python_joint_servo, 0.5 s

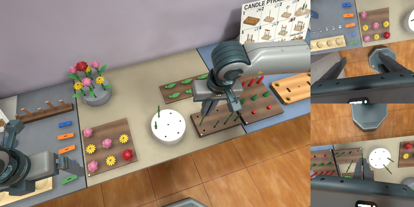R joints 113 36 -97 114 -71 89 -90, 522 -149 214, 0 -1 -100, 24 97 -1, 5. L joints -19 129 27 124 123 -73 45, 442 354 245, 0 0 -100, 0 -100 0, 128. Torso joints 596. Base. Camera 298 90 793, 47 -12 -88, -29 -96 -2
right.servo_j([1.968, 0.632, -1.689, 1.983, -1.233, 1.562, -1.573])
right.gripper.move(0.005)
left.servo_j([-0.328, 2.245, 0.473, 2.169, 2.140, -1.274, 0.785])
left.gripper.move(0.128)
torso.move(0.596)
base.move(0.000, 0.000, 0.000)

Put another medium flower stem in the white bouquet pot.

right.servo_j([1.917, 0.338, -1.672, 1.804, -1.236, 1.507, -1.437])
right.gripper.move(0.000)
left.servo_j([-0.327, 2.244, 0.473, 2.170, 2.140, -1.274, 0.786])
